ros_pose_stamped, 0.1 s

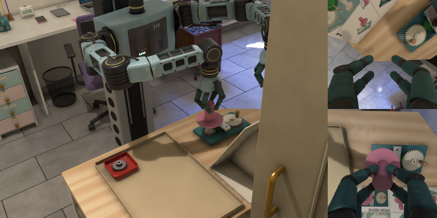R 489 -29 135, 0 0 -100, 10 99 0, 13, tips 19 -14 130, 19 15 131, -19 15 130, -19 -15 130. L 570 204 172, 1 0 -100, -77 -63 0, 34, tips 19 25 131, 19 -25 131, -19 -25 131, -19 25 131. Base. Camera 1233 -799 862, -66 50 -56, 64 77 -7
right_pose: {position: {x: 0.4894, y: -0.0289, z: 0.1351}, orientation: {x: -0.051, y: -0.999, z: 0.000, w: 0.000}}
right_gripper: {position: 0.0128}
right_thumb: {thumb_x: 0.0188, thumb_y: -0.0144, thumb_z: 0.1303}
right_index: {index_x: 0.0186, index_y: 0.0147, index_z: 0.1307}
right_middle: {middle_x: -0.0186, middle_y: 0.0150, middle_z: 0.1301}
right_ring: {ring_x: -0.0186, ring_y: -0.0147, ring_z: 0.1305}
left_pose: {position: {x: 0.5704, y: 0.2040, z: 0.1716}, orientation: {x: 0.903, y: -0.429, z: 0.003, w: 0.000}}
left_gripper: {position: 0.0337}
left_thumb: {thumb_x: 0.0188, thumb_y: 0.0249, thumb_z: 0.1309}
left_index: {index_x: 0.0186, index_y: -0.0250, index_z: 0.1308}
left_middle: {middle_x: -0.0186, middle_y: -0.0249, middle_z: 0.1310}
left_ring: {ring_x: -0.0186, ring_y: 0.0245, ring_z: 0.1307}
base: {forward: 0.0000, left: 0.0000, turn_left: 0.000}

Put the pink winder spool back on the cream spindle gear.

right_pose: {position: {x: 0.4894, y: -0.0298, z: 0.1296}, orientation: {x: -0.051, y: -0.999, z: -0.001, w: 0.000}}
right_gripper: {position: 0.0005}
right_thumb: {thumb_x: 0.0180, thumb_y: -0.0058, thumb_z: 0.1273}
right_index: {index_x: 0.0206, index_y: -0.0003, index_z: 0.1247}
right_middle: {middle_x: -0.0166, middle_y: 0.0020, middle_z: 0.1250}
right_ring: {ring_x: -0.0166, ring_y: 0.0003, ring_z: 0.1245}
left_gripper: {position: 0.0336}
left_thumb: {thumb_x: 0.0188, thumb_y: 0.0247, thumb_z: 0.1308}
left_index: {index_x: 0.0186, index_y: -0.0254, index_z: 0.1308}
left_middle: {middle_x: -0.0186, middle_y: -0.0245, middle_z: 0.1313}
left_ring: {ring_x: -0.0186, ring_y: 0.0244, ring_z: 0.1305}
base: {forward: 0.0001, left: 0.0000, turn_left: 0.000}
